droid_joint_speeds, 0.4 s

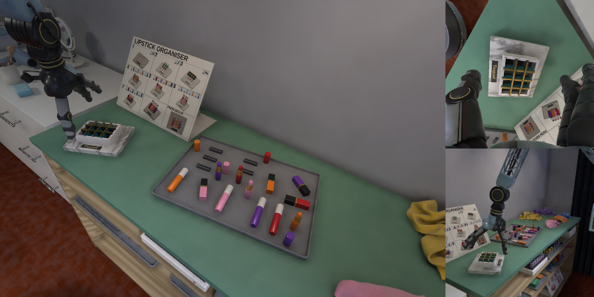R joints -30 42 -5 115 14 13 -15, 626 283 121, 16 8 -98, 86 49 18, 151, tips 0 -86 179, 30 113 166, 0 88 179, -30 117 163. Torso joints 642. Camera 224 -422 581, 70 30 -65, 45 -89 8

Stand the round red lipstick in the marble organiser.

[0.01, -0.03, -0.01, 0.02, 0.00, 0.01, 0.00, 0.00, 0.000, 0.010, -0.001, 0.000, 0.021, -0.018, 0.000, -0.011, -0.002, 0.000, 0.008, -0.006, 0.000]
